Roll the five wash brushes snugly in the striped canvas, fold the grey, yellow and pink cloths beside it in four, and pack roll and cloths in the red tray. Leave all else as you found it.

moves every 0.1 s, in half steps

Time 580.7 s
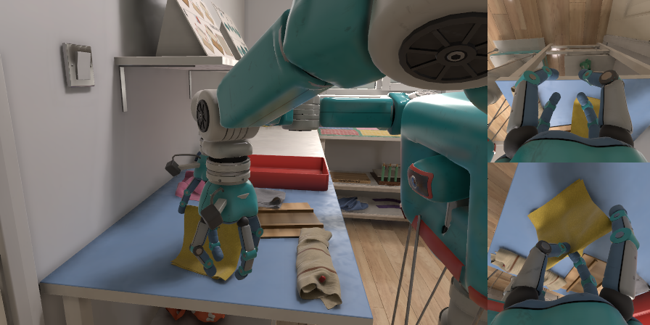C514 R489569412500600500526500597000t500494620i576500622m500508621r425500622e538521465 L497565361499600500418499442044t500529623i529500623m500471623r472500623e535487304

hold
R502498501
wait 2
R511490500501496503500
R520484500501492503500
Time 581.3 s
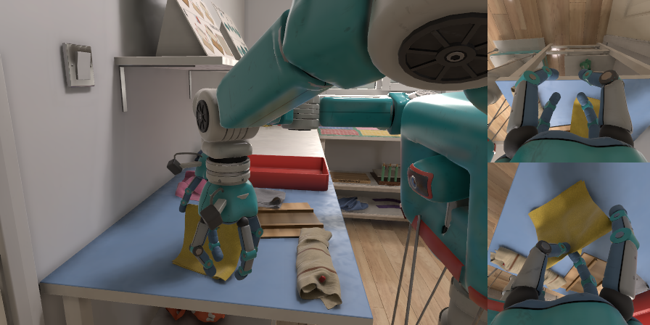C514 R490568412499600500524500597000t500494620i576500622m500508621r425500622e538521465 L497565361499600500418499442044t500529623i529500623m500471623r472500623e535487304

R524480500500492500500
R524480500500492500500
R523480502500492500500
R523480503500492500500
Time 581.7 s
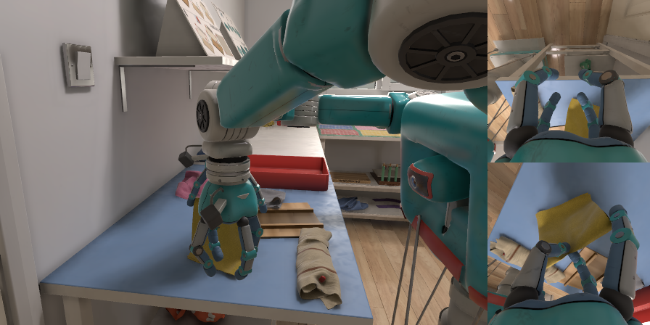C514 R495564412499600500518500598000t500494620i576500622m500508621r425500622e538520469 L497565361499600500418499442044t500529623i529500623m500471623r472500623e535487304

R523480503500494500500e503486519
R523478503500494500500
R523478502500492500500
R523480503501492498500
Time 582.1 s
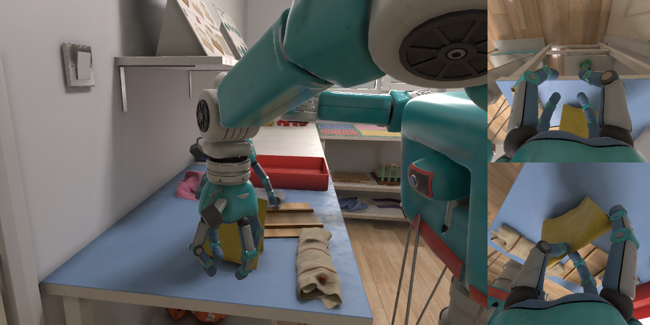C514 R499560413499600500513500599000t500494620i576500622m500508621r425500622e539517473 L497565361499600500418499442044t500529623i529500623m500471623r472500623e535487304

R520480504501492498500
R520478504500492500500
R521478507500492500500
R521478507500492500500
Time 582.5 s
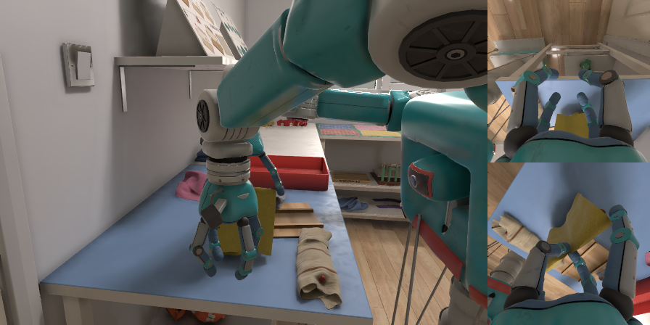C514 R503557414500600500507500600000t500494620i576500622m500508621r425500622e539515476 L497565361499600500418499442044t500529623i529500623m500471623r472500623e535487304

R520478509500492500500
R518478508500494500500
R511486505500496500500
R506494501
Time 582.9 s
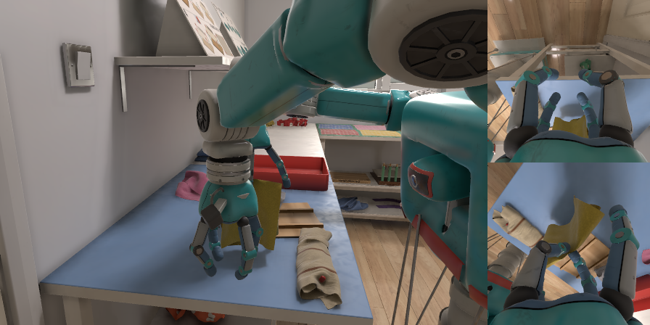C514 R506554415500600500503500600000t500494620i576500622m500508621r425500622e540514478 L497565361499600500418499442044t500529623i529500623m500471623r472500623e535487304

hold
hold
hold
hold
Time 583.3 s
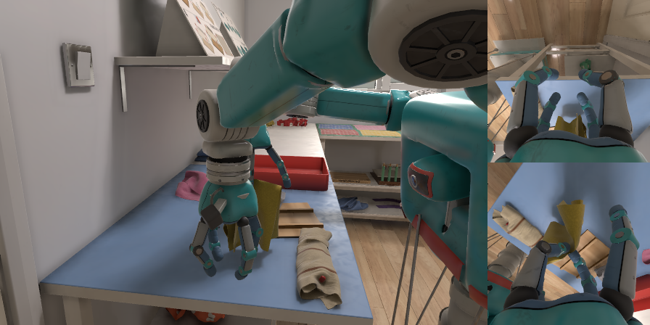C514 R506554415500600500503500600000t500494620i576500622m500508621r425500622e540514479 L497565361499600500418499442044t500529623i529500623m500471623r472500623e535487304

hold
hold
hold
hold
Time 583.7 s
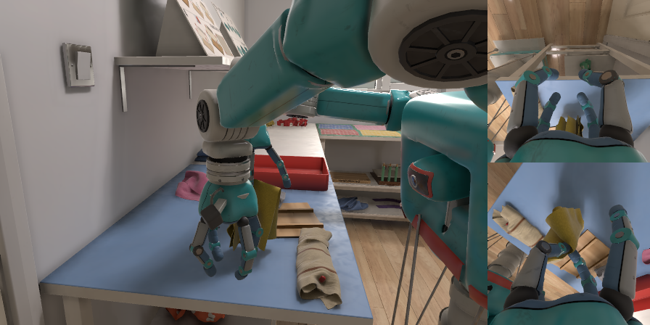C514 R506554415500600500503500600000t500494620i576500622m500508621r425500622e540514479 L497565361499600500418499442044t500529623i529500623m500471623r472500623e535487304

hold
hold
hold
hold
